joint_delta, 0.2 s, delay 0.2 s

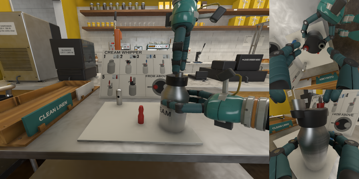R joints 67 49 -75 103 118 9 40, 518 54 102, 45 88 -15, 89 -45 0, 71, tips 0 -45 145, 12 43 146, -12 43 146. L joints 108 41 -75 79 -79 93 -119, 518 59 199, 0 0 -100, -100 1 0, 72, tips 0 45 145, 12 -45 147, -12 -44 147. Torso joints 469. Base. Head 25 17. Camera 192 40 225, 87 40 -29, 42 -91 0

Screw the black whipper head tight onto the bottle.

R502502499501502501500485t500540489i500467493m500467493 L523503467496525482984499t500500500i500500500m500500500 B500500500 E499500
